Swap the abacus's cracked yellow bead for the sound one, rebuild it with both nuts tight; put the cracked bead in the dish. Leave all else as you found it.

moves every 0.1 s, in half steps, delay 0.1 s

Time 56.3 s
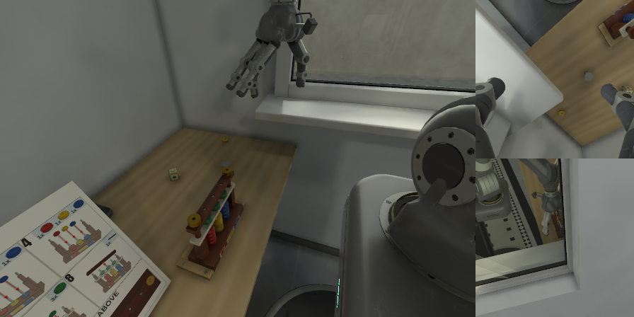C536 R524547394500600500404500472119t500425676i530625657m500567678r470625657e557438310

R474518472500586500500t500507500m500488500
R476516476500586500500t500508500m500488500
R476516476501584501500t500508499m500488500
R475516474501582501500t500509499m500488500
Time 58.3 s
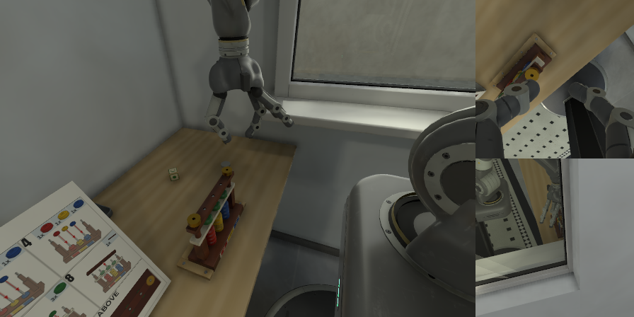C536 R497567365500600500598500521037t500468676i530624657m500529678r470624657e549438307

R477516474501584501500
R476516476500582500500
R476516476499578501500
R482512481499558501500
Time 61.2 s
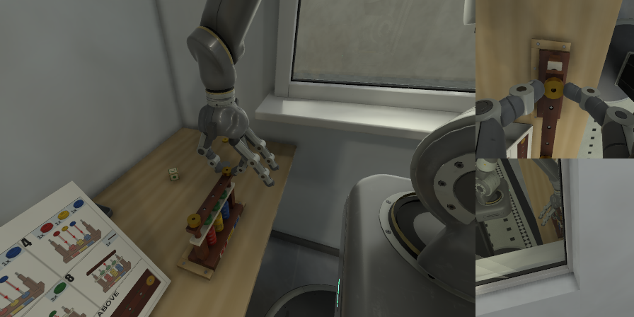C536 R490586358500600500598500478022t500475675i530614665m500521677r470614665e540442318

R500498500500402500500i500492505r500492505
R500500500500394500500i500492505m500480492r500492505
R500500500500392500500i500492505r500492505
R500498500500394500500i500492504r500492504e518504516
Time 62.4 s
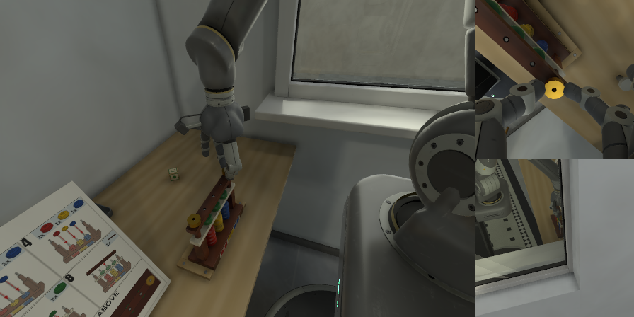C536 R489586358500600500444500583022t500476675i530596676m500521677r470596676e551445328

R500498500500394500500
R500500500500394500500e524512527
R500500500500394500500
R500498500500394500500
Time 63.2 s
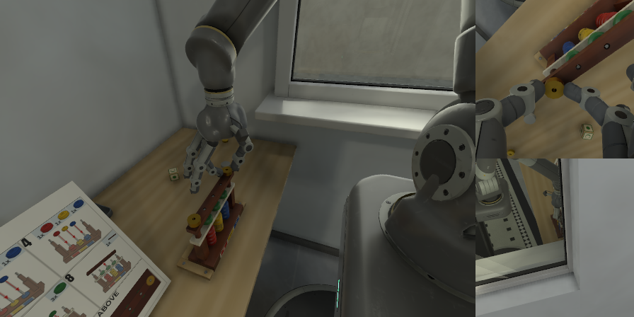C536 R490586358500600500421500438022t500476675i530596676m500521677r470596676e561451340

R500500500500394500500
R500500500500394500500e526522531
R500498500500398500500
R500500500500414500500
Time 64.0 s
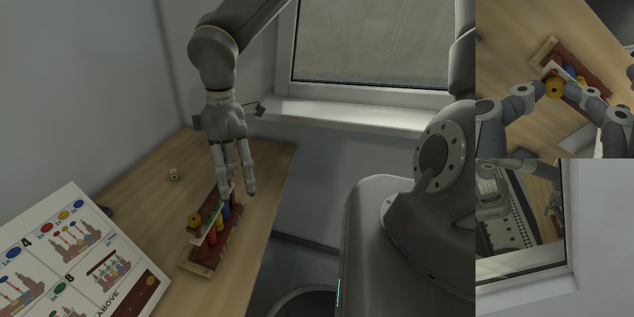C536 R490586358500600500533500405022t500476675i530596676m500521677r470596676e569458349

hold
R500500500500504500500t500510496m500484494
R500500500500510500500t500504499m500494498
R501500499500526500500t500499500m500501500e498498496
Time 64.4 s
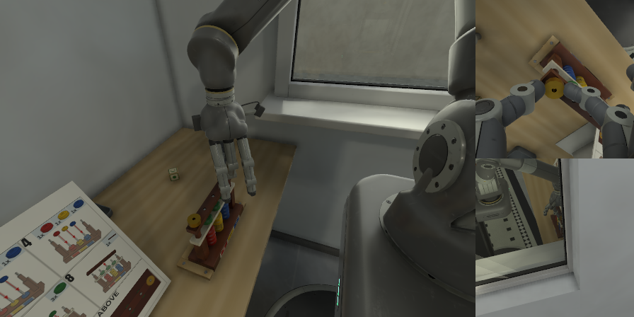C536 R490586358500600500531500405022t500475675i530596676m500521677r470596676e568458348

R500500500500544500500t500498500m500502500
R500500500500570500500t500497500m500503500
R499500499500592500500t500496500m500503500
R499498499500602500500t500497500i500504498m500503500r500504498e477478474
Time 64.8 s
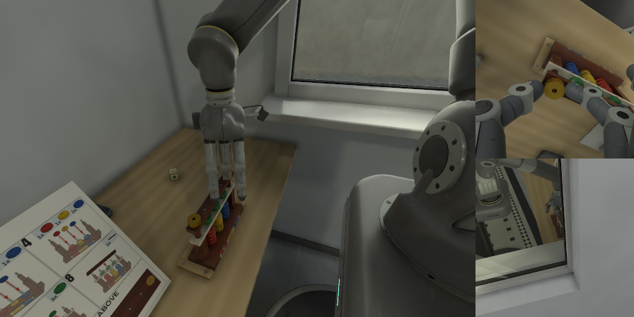C536 R490586358500600500489500401028t500473676i530596676m500524677r470596676e565455344

R500498500500604500500i500515492m500503500r500515492
R500500500500606500500t500499500i500520488r500520488e467474462
R500500500500608500500i500519488r500519488e461472454
R500500500500610500500t500499500i500513490r500513490
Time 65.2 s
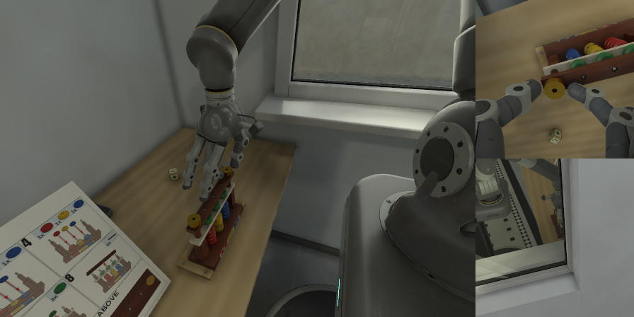C536 R490586358500600500420500440034t500470676i530612667m500527678r470612667e558449336

R499500501500610500500i500509493r500509493
R499500501499610501500
R500498500500608500500i500504497r500504497
R503498500500608500500e482490476
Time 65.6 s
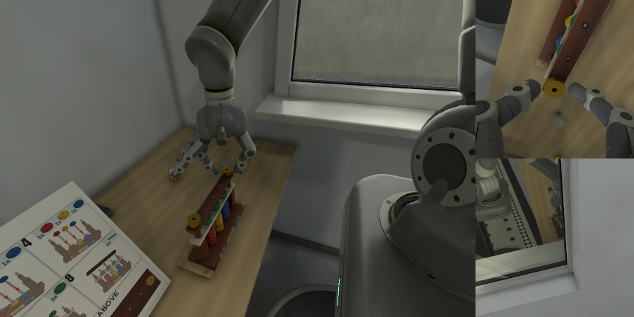C536 R489586358500600500402500520035t500470676i530624658m500528678r470624658e552446330

R500500500500608500500
R500500500500608500500
R500500500500608500500m500501500
R500500500500608500500e486494482
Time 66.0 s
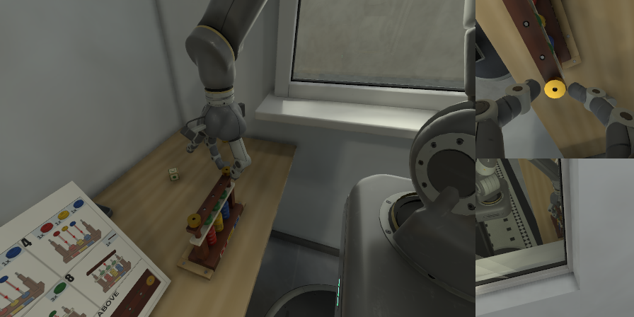C536 R490586359500600500449500586035t500470676i530625657m500528678r470625657e547444325

R500500500501606501500
R500500500500604500500
R501500499500604500500
R500500500500606500500
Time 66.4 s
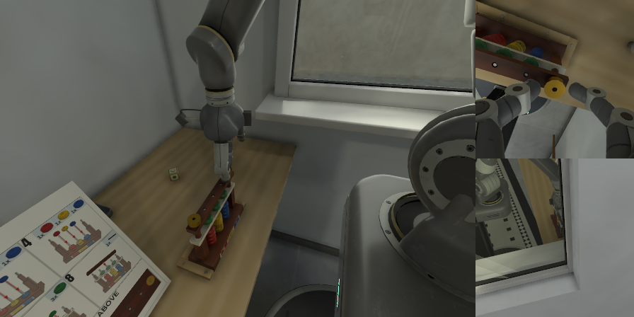C536 R490586358500600500528500596036t500470676i530625657m500528678r470625657e544443321

R500500500500604500500e491496489
R500500500500604500500
R501500499500604500500
R500500497500604500500
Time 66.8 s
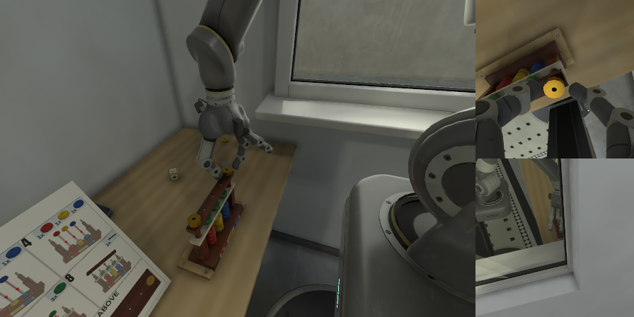C536 R490586359500600500589500546036t500470676i530625657m500528678r470625657e541443318

R500500500500598500500
R500500500500584500500
R500498500500562500500
R500498500501530499500
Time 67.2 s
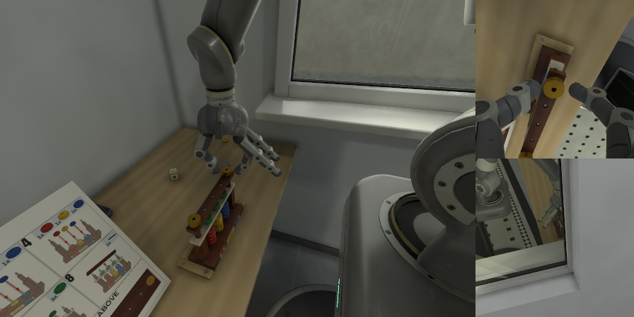C536 R490586358499600500598501479036t500470676i530625657m500528678r470625657e539442315

R500500500501508499500
R500502500500500500500
hold
hold
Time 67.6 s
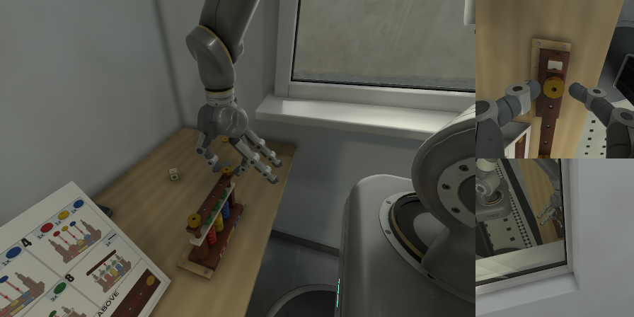C536 R490586358500600500596500471036t500470676i530625657m500528678r470625657e539442315

Rt500506500m500494500
Rt500502500m500499500
Rt500504499i500498501m500495499r500498501
Rt500505500i500499500m500496500r500499500
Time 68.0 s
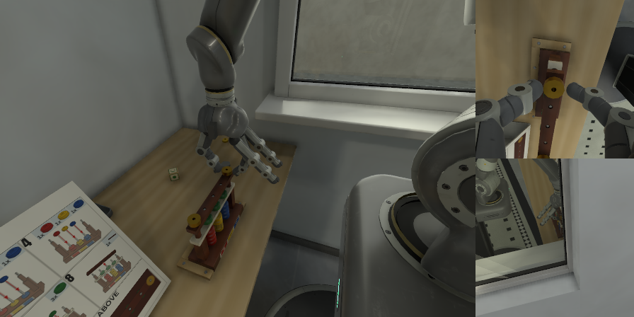C536 R490586358500600500596500471030t500473676i530624658m500525677r470624658e539442315

Ri500501499r500501499
Rt500499501m500497501
Rt500498500m500496500
Rt500502499m500499499
Rt500506498i500496503m500494498r500496503
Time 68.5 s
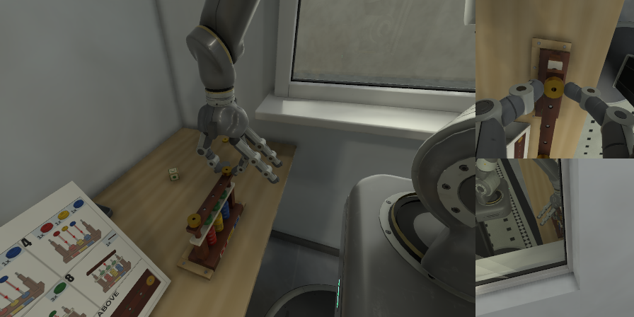C536 R490586358500600500596500471024t500474676i530625657m500521678r470625657e539442315

Rt500510497i500493506m500490496r500493506
R500498500500490500500i500493506m500488496r500493506e507500507
R500498500500464500500i500492506r500492506
R501500501500438500500i500492506m500488496r500492506
R500498500500416500500i500492506r500492506
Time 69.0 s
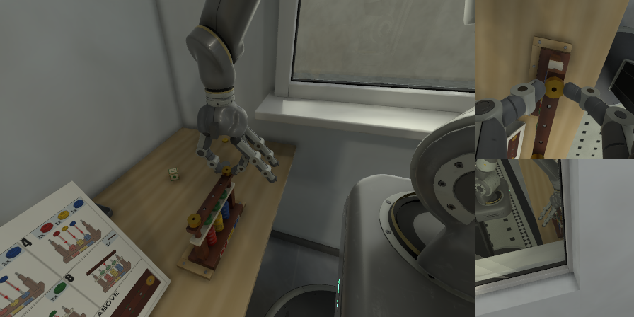C536 R490586358500600500599500490021t500476675i530616664m500520677r470616664e540442317

R501498501500402500500i500492505r500492505
R501500501500396500500i500492505r500492505
R500498500500394500500i500492505r500492505
R500498500500394500500i500492505r500492505e517502518
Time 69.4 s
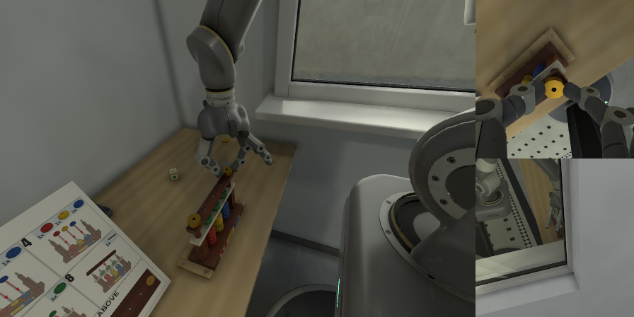C536 R490586359500600500580500560021t500476675i530606671m500520677r470606671e542443319

R500500500500394500500
R500500500500392500500
R500498500500392500500
R500498500500394500500e519506517
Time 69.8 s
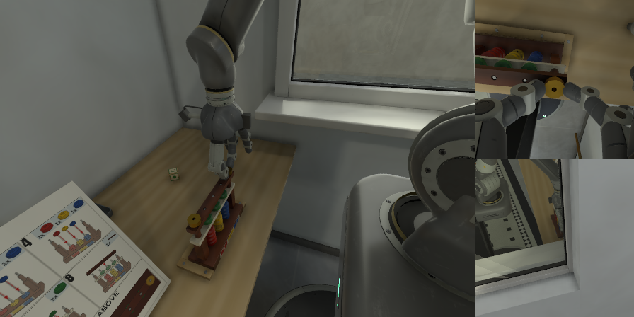C536 R490586359500600500510500599021t500476675i530599675m500520677r470599675e545443323

R500500500500394500500
R500500500500394500500
R500498497500394500500
R500498497500392500500e521508524
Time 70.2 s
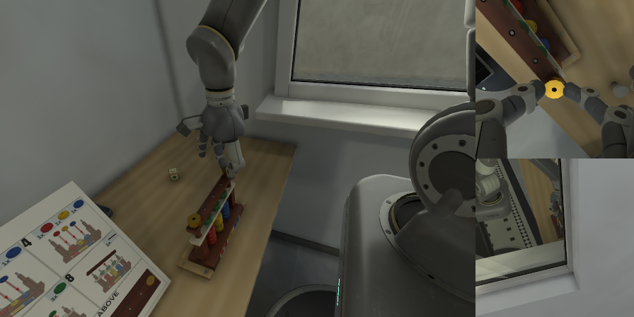C536 R490586359500600500435499576021t500476675i530599675m500520677r470599675e549445326

R500500500500392500500
R500500500500394500500
R500498500501394499500
R500498500501394499500e526514528
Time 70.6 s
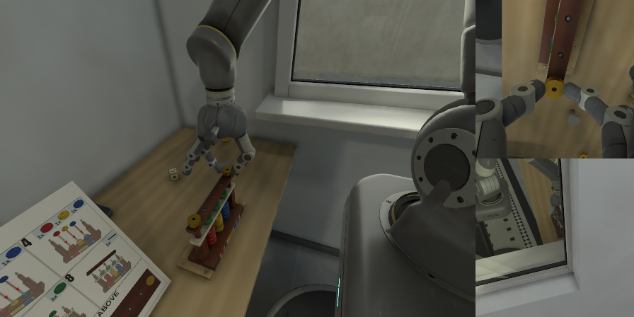C536 R490586358500600500400500503021t500476675i530599675m500520677r470599675e554446332

R500500500500394500500
R500500500499392499500
R501498499500392500500
R500500500500394500500
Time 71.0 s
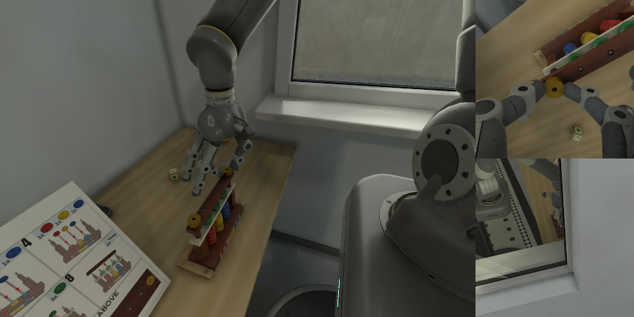C536 R489586358500600500430500429021t500476675i530599675m500520677r470599675e560450339

R503500500500394500500e527522532
R500498500500394500500
R500498500500398500500
R500500500500414500500
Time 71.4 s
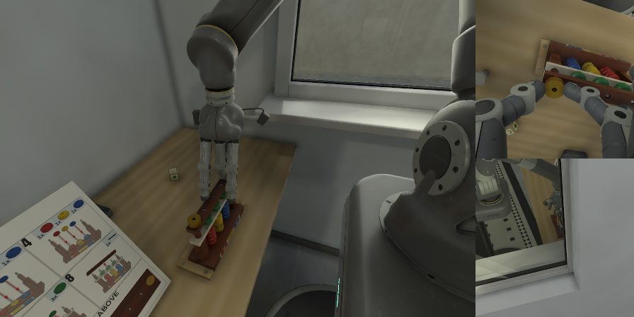C536 R490586358500600500504500400021t500476675i530599675m500521678r470599675e566455345

R500500500500438500500
R500498500500470500500
hold
R500500500500500500500
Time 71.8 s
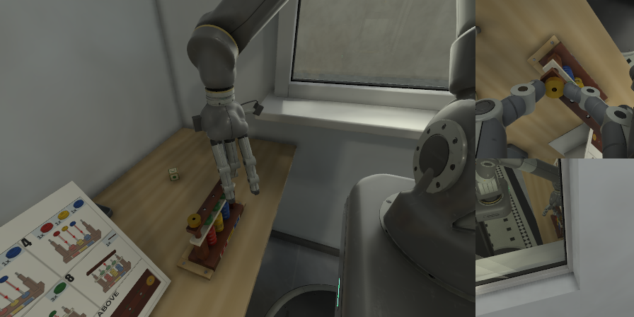C536 R490586358500600500541500409021t500476675i530599675m500520678r470599675e567456347

hold
Rt500505498m500492497
R500500500500504500500t500501500m500498500
R500500500500512500500t500499500m500501500e501500499
R500500500500528500500t500498500m500502500
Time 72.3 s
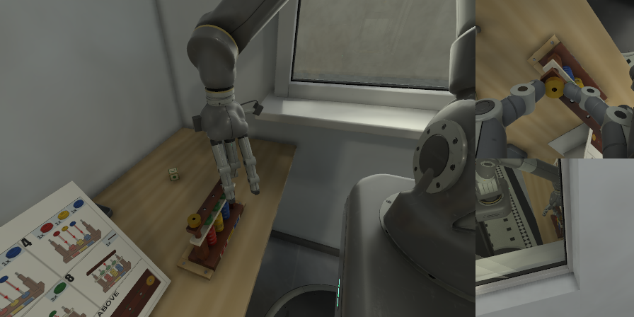C536 R490586358500600500538500408023t500476676i530599675m500521678r470599675e567456347

R500500500500548500500t500496500m500503500
R500500500501574499500t500495500i500503498m500505500r500503498
R500500500500596500500i500514491m500505500r500514491e479480476
R500500500500604500500i500516490r500516490
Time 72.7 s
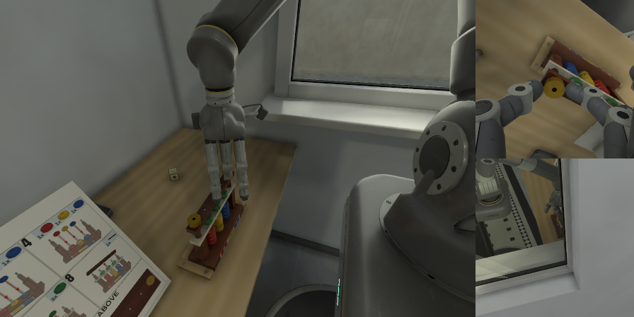C536 R490586358500600500494500400031t500471676i530601674m500526678r470601674e564453343

R500500500500608500500i500516489r500516489
R499498499500608500500i500513490r500513490e476482470
R500498500500608500500
R501500501500608500500i500506495r500506495
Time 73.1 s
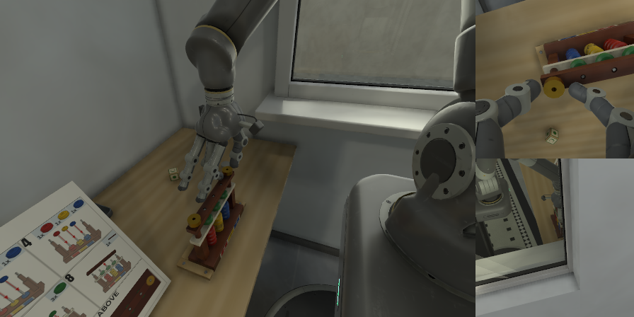C536 R490586358500600500423500437036t500470676i530620661m500528678r470620661e558449336

R500500500500608500500
R500500500500608500500e479488476
R500500500500608500500
R501500501500608500500
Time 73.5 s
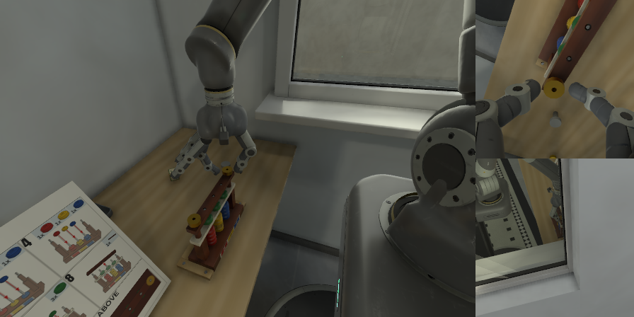C536 R490586358500600500401500515036t500470676i530624657m500528678r470624657e552446330

R499498501500606500500
R500500500500606500500e483492480
R500500500500608500500
R501500499500608500500
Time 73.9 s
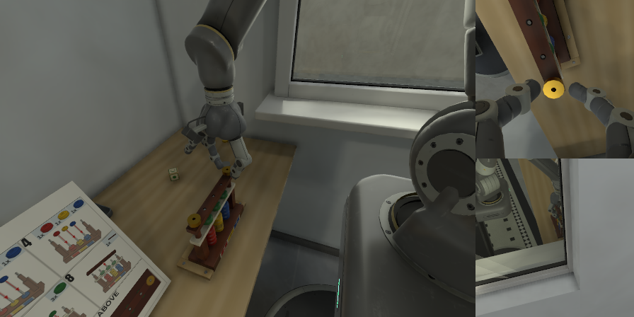C536 R490586359500600500444500583036t500470676i530624657m500528678r470624657e548444325

R500500500501608501500
R500500500501608501500e488496484
R500500500500606500500
R500500500500604500500
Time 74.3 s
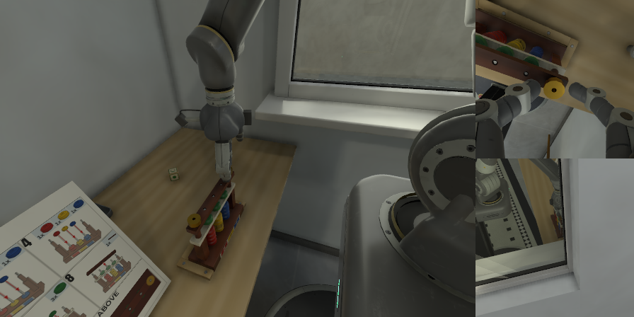C536 R490586359500600500524500597036t500470676i530624657m500528678r470624657e545443321

R500500500500604500500
R501500499500602500500
R501500499500602500500
R500500500500604500500e492498491
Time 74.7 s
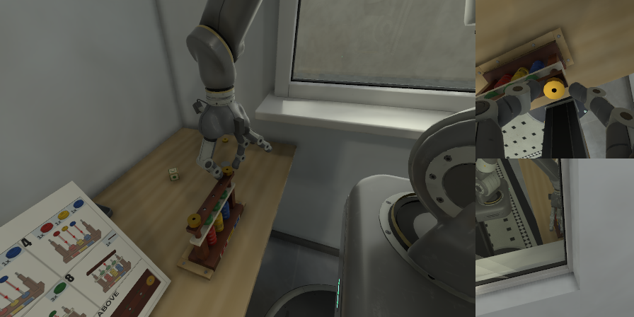C536 R490586359500600500586500551036t500470676i530624657m500528678r470624657e541443318

R499498499500602500500
R500498500500602500500
R500500500500602500500
R500500500500590500500
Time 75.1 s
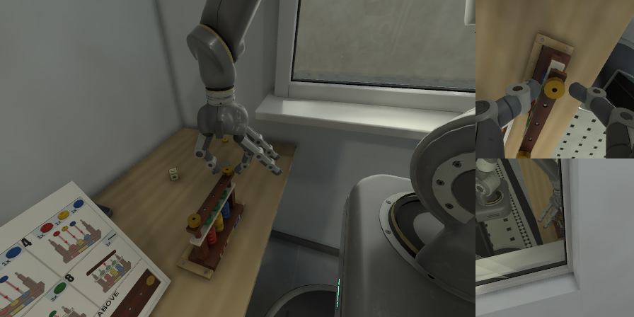C536 R490586358500600500597500474036t500470676i530624657m500528678r470624657e539442315

R500500500500574500500
R501500499500548500500
hold
R500500500
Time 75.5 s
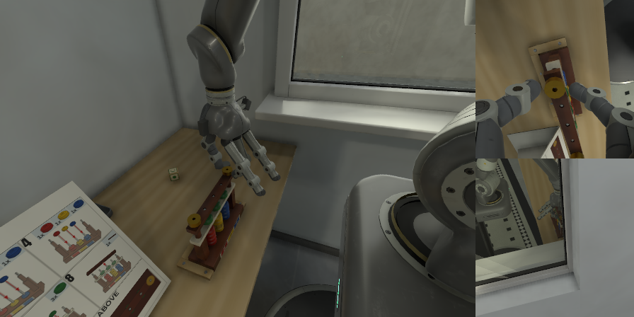C536 R490586358499600500574501433036t500470676i530624657m500528678r470624657e538442314

hold
Rt500501500m500498500
Rt500510500m500490500
Rt500502499m500497499
Rt500501500m500499500
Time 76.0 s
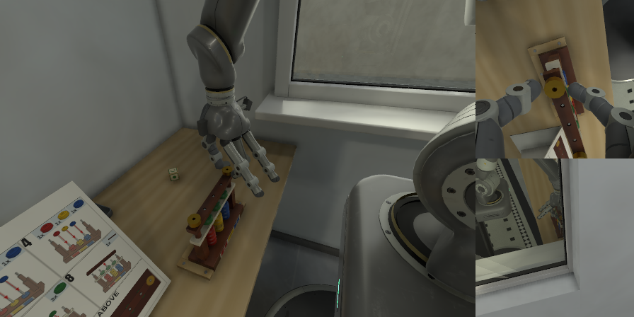C536 R490586358499600500575501433027t500474676i530624657m500524678r470624657e538442314

Rt500501499m500497499
Rt500506499i500497502m500491498r500497502
Rt500509498i500493506m500487496r500493506
Rt500509498i500493506m500487496r500493506
Ri500492506r500492506
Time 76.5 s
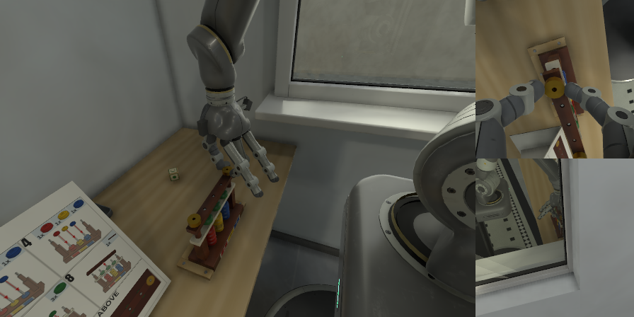C536 R490586358499600500575500433023t500475675i530620661m500522677r470620661e538442314

R500500500500482500500i500492506r500492506
R500500500500454500500i500492506r500492506e506500511
R500500500501428499500i500492505m500487496r500492505
R500500500500410500500i500492505r500492505
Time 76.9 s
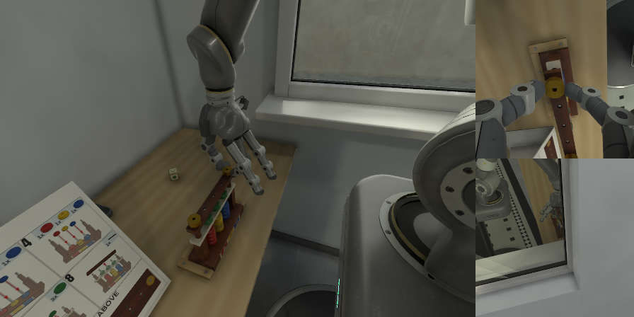C536 R490586358500600500588500453023t500476675i530611668m500522678r470611668e539442315

R500500500500400500500i500493504r500493504
R501500501500398500500i500493504r500493504
R500500500500396500500e515504516
R500500500500394500500i500495502r500495502
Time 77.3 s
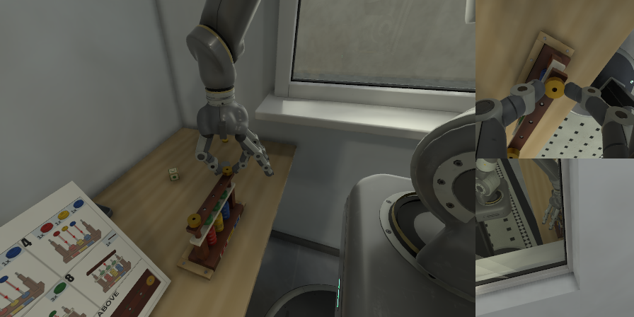C536 R490586358500600500596500527023t500476676i530602673m500522678r470602673e541442318

R500500500500394500500
R500500500500394500500i500497501r500497501
R500500500500394500500i500497501r500497501
R500500500500394500500e517506520
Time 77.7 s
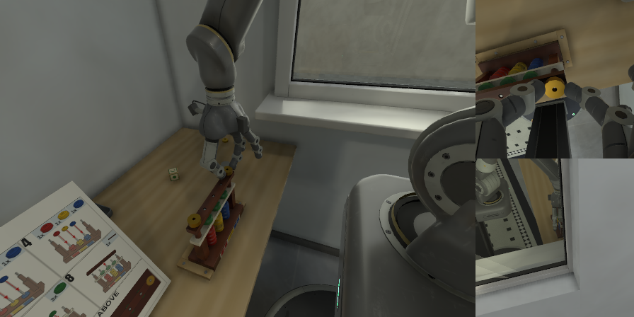C536 R490586358500600500547500588023t500476676i530597675m500522678r470597675e544443320

R500500500500392500500
R500500500500392500500
R499500499500394500500
R500500500500394500500e518508522
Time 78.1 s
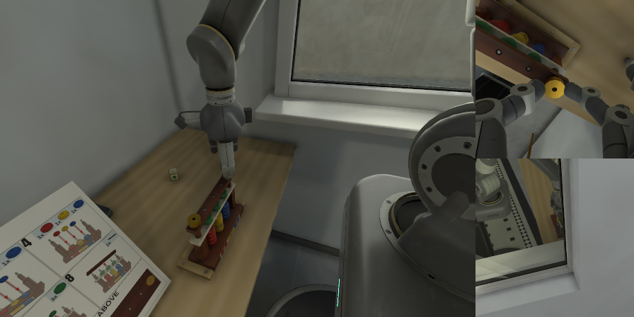C536 R490586358500600500467500594023t500476676i530595676m500522678r470595676e548444324

R500500500500394500500
R499500499500394500500
R499500499500392500500e520510526
R500500500500392500500
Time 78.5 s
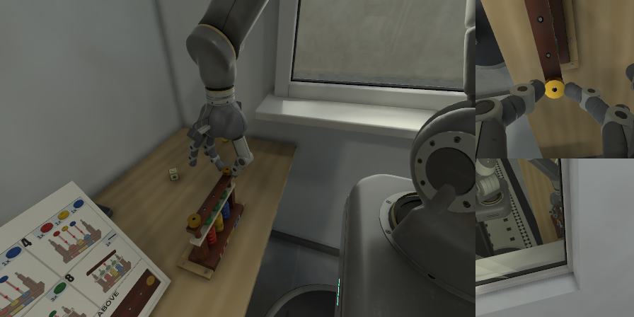C536 R490586358500600500408500540023t500476676i530595676m500522678r470595676e552446329

R500500500500394500500
R501500499501394499500e524514530
R501500499501394499500
R500500500500394500500
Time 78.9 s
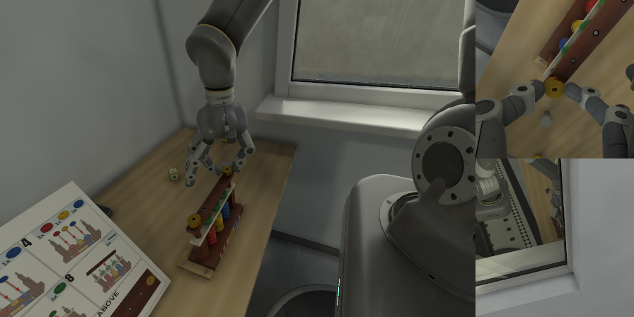C536 R490586358500600501408500460023t500476676i530595676m500522678r470595676e558448335

R500500500500394500500
R501500499500394500500
R501500499500402500500e527522530
R500500500500420500500
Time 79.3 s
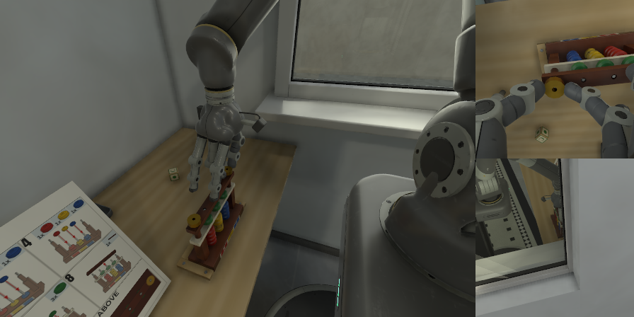C536 R490585358500600500465500406023t500475676i530595676m500522678r470595676e563452342

R500500500500448500500
R500500500500478500500
hold
R500500500500500500500
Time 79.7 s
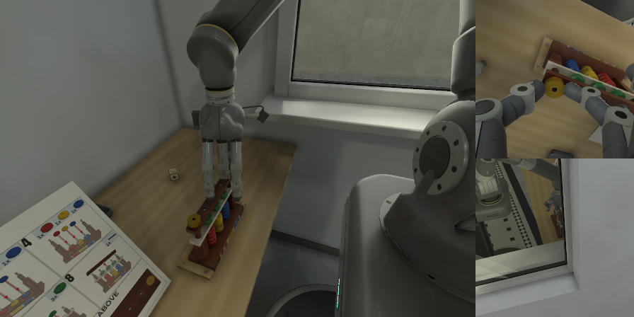C536 R490586358499600500497500400023t500476676i530595676m500522678r470595676e565454344

hold
R501502499500502500500t500504499m500494498
R501502499500506500500t500501500m500499500
R500500500499516499500t500498500m500501500
R500502500499532499500t500497500m500503500
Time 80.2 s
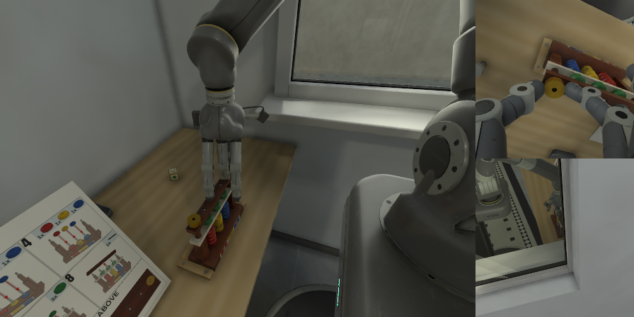C536 R490586358500600500491500400025t500474676i530595676m500523678r470595676e565453343

R500502500500558500500t500496500m500504500
R500500500500586500500m500504500
R500498500500602500500i500511494r500511494e477482472
R499498501500608500500t500498500i500520489m500502500r500520489
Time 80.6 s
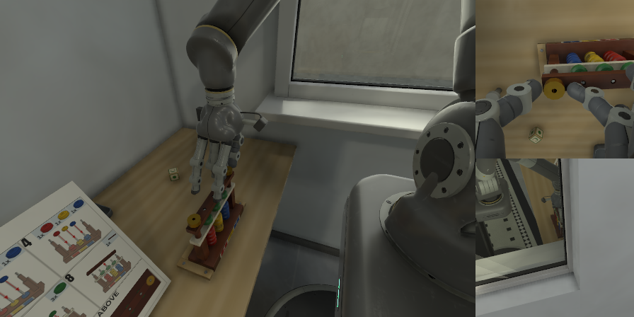C536 R490586358500600500437500423033t500471676i530597675m500527678r470597675e560450338

R500500500500610500500i500520488r500520488
R500500500500608500500i500517488r500517488
R500500500500608500500i500511492r500511492e479488476
R500498500500608500500i500507494r500507494
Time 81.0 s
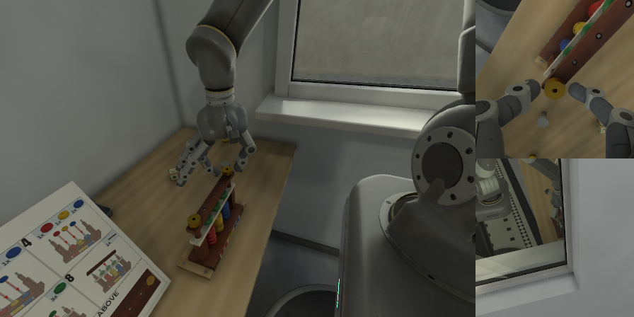C536 R490586358500600500400500506035t500469676i530622659m500528678r470622659e554447332

R500500500500608500500i500503497r500503497
R500500500500608500500i500502498r500502498
R500500500500608500500e482492481
R501498501500608500500
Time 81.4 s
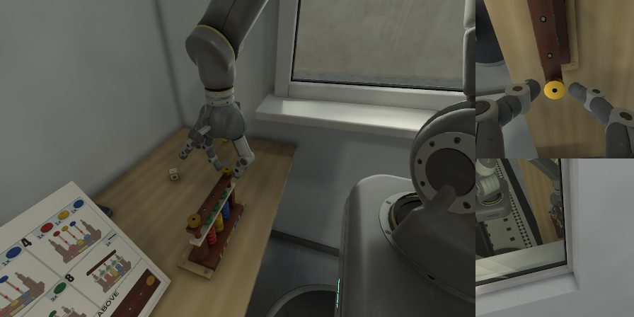C536 R490586358500600500430500571036t500469676i530624657m500528678r470624657e550445327

R500500500500608500500
R500500500500608500500
R500500500500608500500
R500500500500606500500e488496486
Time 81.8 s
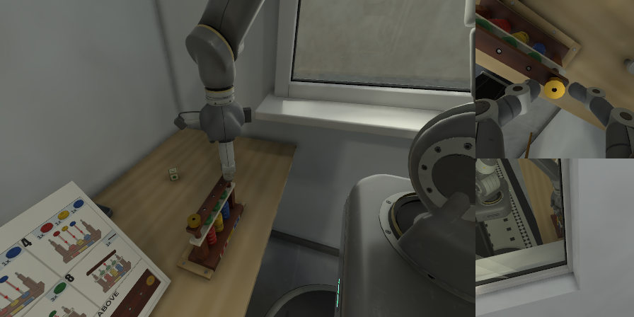C536 R490586359500600500505500600036t500469676i530625657m500528678r470625657e545443322

R500500500500604500500
R501500499500604500500
R501500499501604499500
R500500500501602499500
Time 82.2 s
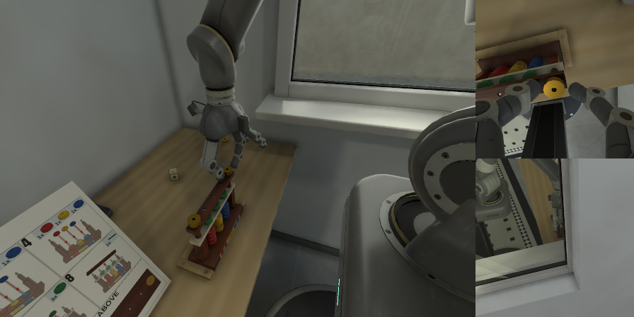C536 R490586358500600500576500565036t500469676i530625657m500528678r470625657e542443319

R500500500500602500500e492498491
R500500500500604500500
R500500500500604500500
R499500499500600500500
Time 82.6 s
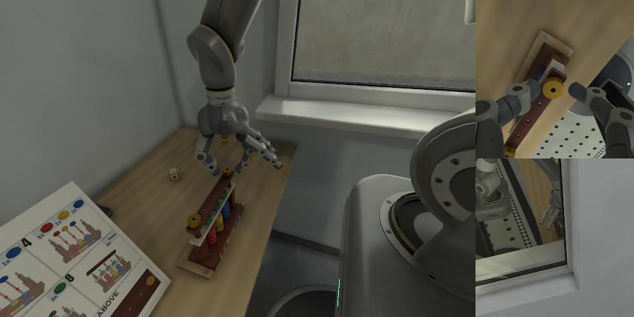C536 R490586358500600500600500491036t500469676i530625657m500528678r470625657e540442317

R500500500500588500500
R500498500501570499500
R500500500501538499500
R500500500500512500500
